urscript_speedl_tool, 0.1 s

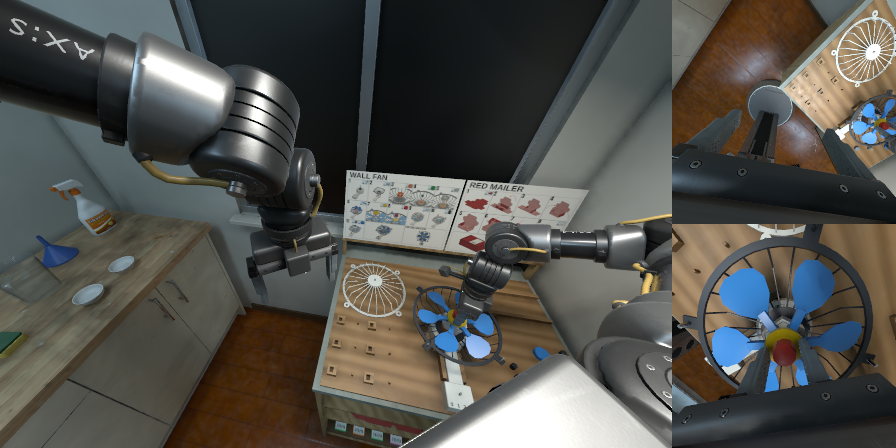R 367 630 349, 0 100 0, 50 0 87, 40. L -67 335 245, 0 100 0, 93 0 37, 110. Base. Head -22 39. Camera 1637, 0 63 78, 100 0 0

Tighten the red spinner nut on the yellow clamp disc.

speedl(in_tool([0.003, -0.002, -0.001, 0.03, 0.00, -2.04]), a=5) # right
rq_move(163) # right
speedl(in_tool([0.000, 0.000, 0.000, 0.00, 0.00, 0.00]), a=5) # left
rq_move(0) # left
set_base([0.000, 0.000, 0.00])
set_head([0.00, 0.00])
